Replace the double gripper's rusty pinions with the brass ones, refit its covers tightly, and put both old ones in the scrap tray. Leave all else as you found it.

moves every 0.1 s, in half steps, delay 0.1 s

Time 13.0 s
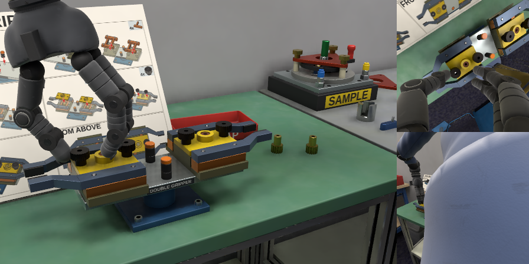C522 R464555387524597497596476487048t500461677i515532678m485532678e549428411

R530498476t500507499
R521496476t500508499
R500494478t500508499
R467494497t500503500
R447498529t500499500
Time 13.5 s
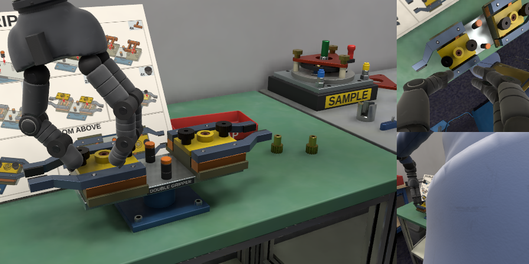C522 R465555383524597497596476487039t500470676i515532678m485532678e548428410

R465500558
R499498572
R541494562t500499500
R564496537t500499500
R548500502
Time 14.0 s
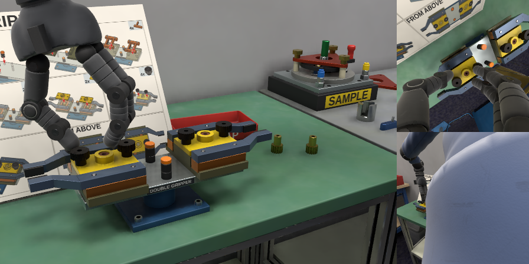C522 R468555398524597496596476488042t500467676i515532678m485532678e553427417

R516502478
R484502472
R469502480
R470500473
R481498463
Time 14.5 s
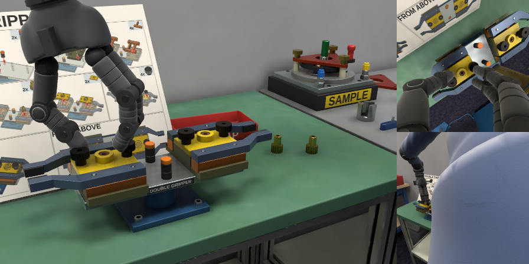C522 R465555394524597497596476486043t500466677i515532678m485532678e550428414

R495498455t500501500e486502478
R510498459t500504500
R524498468
R528498476t500507499
R521496476t500509499
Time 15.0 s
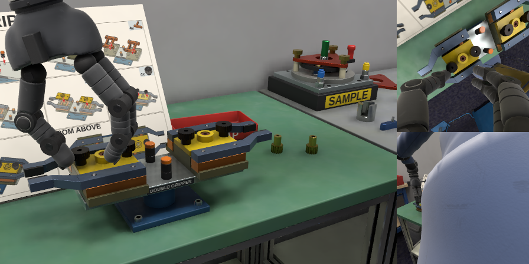C522 R467555384524597497596476488046t500463678i515532678m485532678e550427412

R507494474
R498494479t500502499
Rt500498500
hold
hold
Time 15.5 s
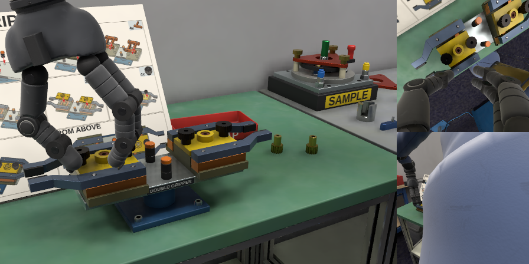C522 R468555381524597497596476487041t500468676i515532678m485532678e550427411

hold
hold
R472498516
R448498538
R463500559
R499500572
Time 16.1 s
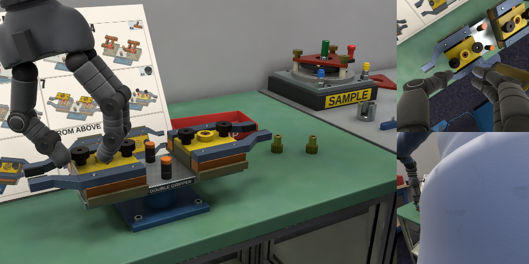C522 R461555387524597496596475488042t500467677i515532678m485532678e547429409

R539496563501498502500
R563496535
R547498500
R516502478
R485504474
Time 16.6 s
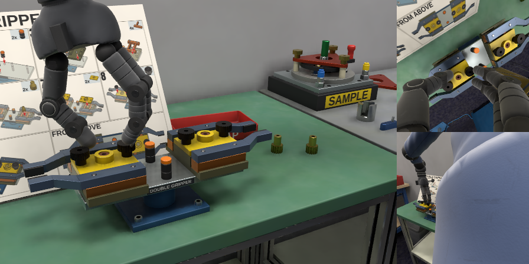C522 R470555397523597497596476488042t500467677i515532678m485532678e554426417

R469502478
R470500473
R480498461t500497501
R495498455
R510498459t500504499
